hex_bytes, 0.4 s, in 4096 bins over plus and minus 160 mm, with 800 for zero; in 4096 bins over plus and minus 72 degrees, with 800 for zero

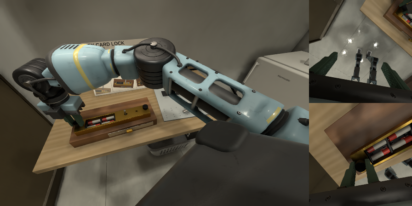R -306 358 267, -1 100 0, 100 1 1, 24. L -291 165 21, 0 100 0, 76 0 65, 110. Base. Head -40 43. Camera 448, 0 69 73, 100 0 0

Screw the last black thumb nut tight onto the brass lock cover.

8037F98027FB801D43DD3800800800800800800000800800800800800
